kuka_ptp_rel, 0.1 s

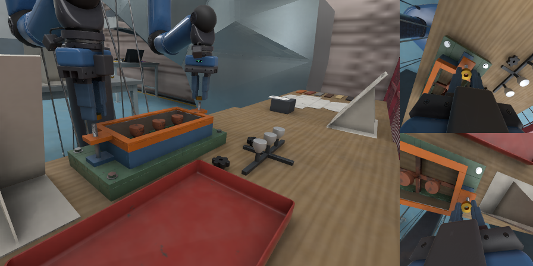R joints 6 -15 122 0 -107 -30, 339 -243 154, 1 0 -100, 41 -91 0, 23. L joints -21 -7 114 0 -107 127, 369 103 151, 1 0 -100, 96 26 1, 23. Torso joints 816. Base. Camera 754 -464 279, -52 78 -36, 82 57 5

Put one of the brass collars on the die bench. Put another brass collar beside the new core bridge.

R: PTP_REL {A1 -2.77, A2 1.39, A3 -1.03, A4 0.07, A5 -0.42, A6 5.48}
R: GRIP(0.0)
L: PTP_REL {A1 1.69, A2 0.41, A3 -0.07, A4 0.00, A5 -0.31, A6 -2.20}
L: GRIP(0.0)
